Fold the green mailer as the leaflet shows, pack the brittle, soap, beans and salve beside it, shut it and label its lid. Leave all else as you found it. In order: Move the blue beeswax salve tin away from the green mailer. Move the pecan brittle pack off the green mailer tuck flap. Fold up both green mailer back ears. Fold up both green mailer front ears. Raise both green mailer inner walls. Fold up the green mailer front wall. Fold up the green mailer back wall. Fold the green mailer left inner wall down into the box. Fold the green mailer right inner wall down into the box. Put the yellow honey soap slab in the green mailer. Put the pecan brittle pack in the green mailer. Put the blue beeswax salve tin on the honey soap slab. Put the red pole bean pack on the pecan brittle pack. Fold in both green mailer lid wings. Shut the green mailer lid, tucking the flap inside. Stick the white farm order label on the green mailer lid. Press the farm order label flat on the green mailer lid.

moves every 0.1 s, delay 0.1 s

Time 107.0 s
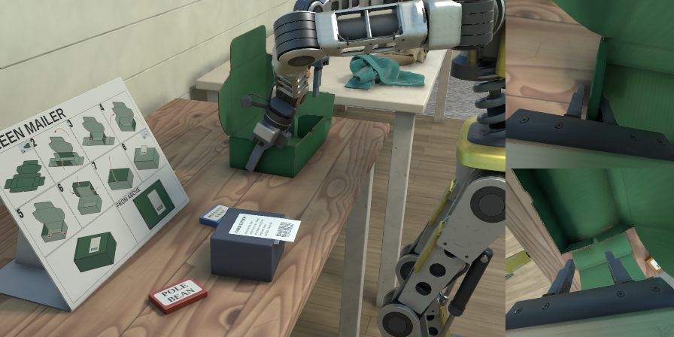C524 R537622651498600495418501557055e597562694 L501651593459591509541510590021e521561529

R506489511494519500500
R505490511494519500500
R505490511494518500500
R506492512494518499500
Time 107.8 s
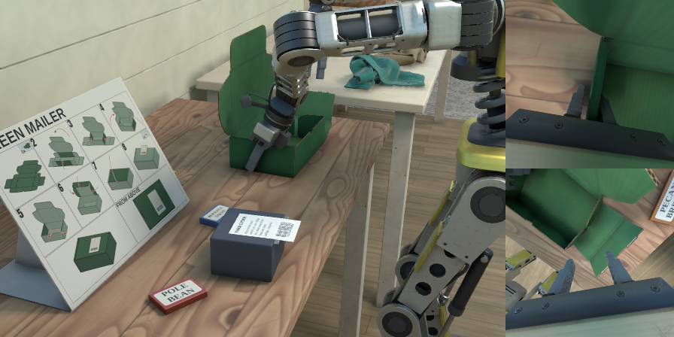C524 R543614662492598480460515590055e613559703 L501651593459591509541510590021e521561529

R504503518494518497500
R504504520494518497500
R504505520493518496500
R505506520493517496500
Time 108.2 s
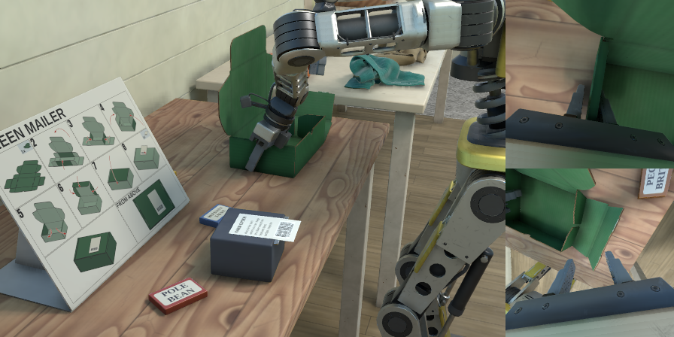C524 R546615670490596473486525596055e620560705 L501651593459591509541510590021e521561529

R504506520493517496500
R504506521494518496500
R504506521494518496500
R504506520493517497500
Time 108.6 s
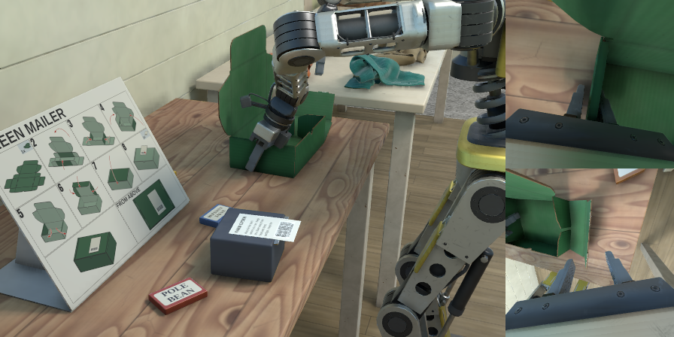C524 R549617679487593467512535593055e627561706 L501651593459591509541510590021e521561529

R504508520493517497500
R503516518491516497500
R501525514489513499500
R499538507487508502500
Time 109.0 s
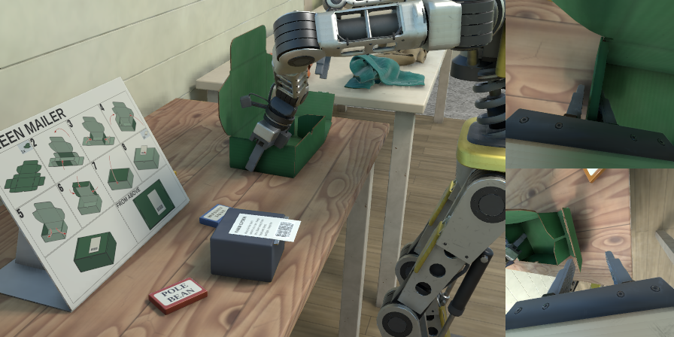C524 R551623686481589458534546582055e632563706 L501651593459591509541510590021e521561529

R496547498486503505500e498519496
R491541484486500506500e491519495
R487527473488500506500
R483514465490500505500
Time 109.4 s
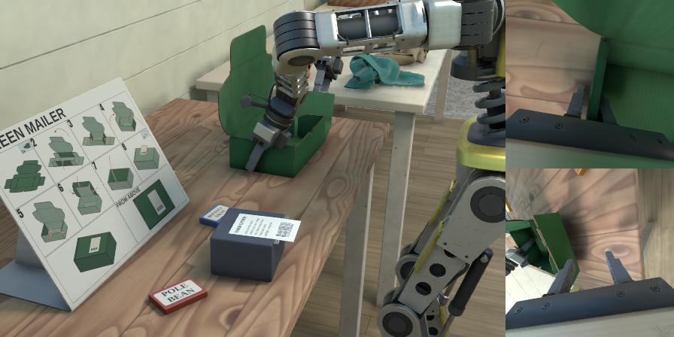C524 R548639681473577442531564570055e629571704 L501651593459591509541510590021e521561529

R481507462492500504500
R481503461493500503500
R482501462493500502500
R484496466
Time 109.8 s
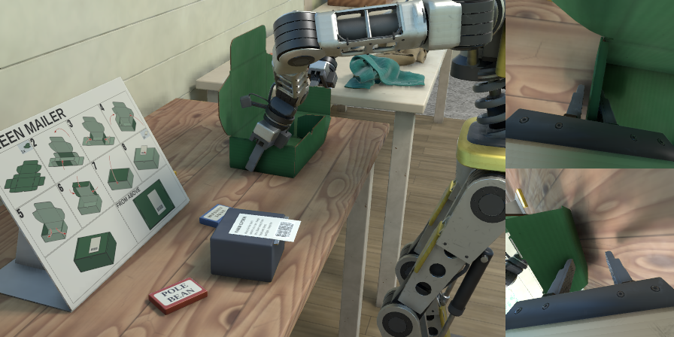C524 R541640665469568433528573562055e624577702 L501651593459591509541510590021e521561529

R485492470499500501500
R487488475
R489486479502500499500
R489487480504500498500e486490500
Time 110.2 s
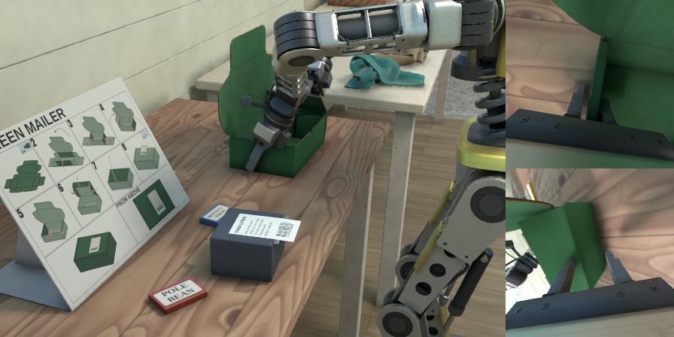C524 R536635654469567433527574562055e621576701 L501651593459591508541510590021e521561529

R489491479506500496500e483488499
R489497480510500495500
R490502482514500494500
R492506489516500493500
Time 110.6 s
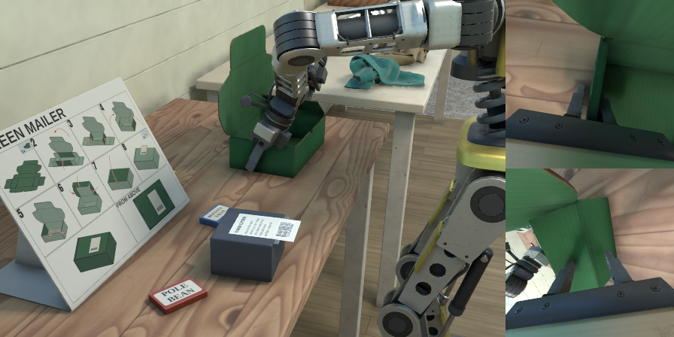C524 R532633646473578443531563571055e612571700 L501651593459591508541510590021e521561529

R494509495517500492500
R495512498518500491500
R496514500518501492500
R495515501518501493500
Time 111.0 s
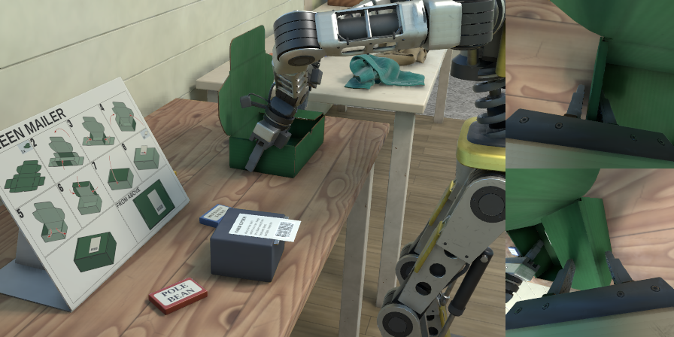C524 R531636644483592465537539584055e601567696 L501651592459591508541510591020e521561529

R494515502518501496500e475491486
R493514503518502501500
R492513504518502506500
R492512504518502508500
